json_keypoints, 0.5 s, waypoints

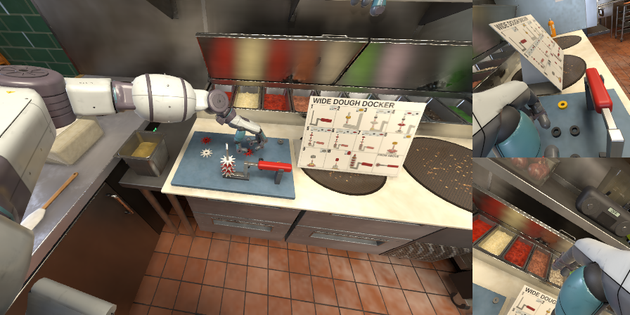R 682 -125 1461, 0 0 -100, 100 0 0, 119, tips 21 -14 152, 30 130 154, 6 130 155. L 665 85 979, -24 -18 -95, -48 88 -5, 17, tips 24 -32 133, 26 -84 135, 9 -54 93. Base. Head 14 48. Camera 156 20 1501, 65 17 -74, 25 -97 0
{"right": {"points": [682.6, -125.1, 1581.2, 612.7, -125.0, 1461.4, 751.7, -125.0, 1461.0], "thumb": [21.3, -13.6, 151.9], "index": [30.0, 129.6, 153.6], "middle": [5.7, 130.3, 154.5]}, "left": {"points": [693.4, 106.6, 1093.9, 656.0, 100.8, 978.5, 673.5, 68.5, 980.3], "thumb": [24.3, -31.9, 132.9], "index": [25.8, -84.0, 134.8], "middle": [8.7, -54.1, 93.0]}, "base": [0.0, 0.0, 0.000], "head": [0.253, 0.833]}

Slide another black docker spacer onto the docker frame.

{"right": {"points": [682.6, -125.2, 1580.9, 612.6, -125.0, 1461.2, 751.6, -124.9, 1460.7]}, "left": {"points": [705.7, 52.0, 1048.4, 669.7, 53.9, 932.4, 680.0, 18.7, 934.5], "thumb": [24.4, -31.9, 132.9], "index": [25.8, -84.1, 134.7], "middle": [8.5, -54.2, 92.5]}, "base": [0.0, -0.1, 0.000], "head": [0.252, 0.830]}
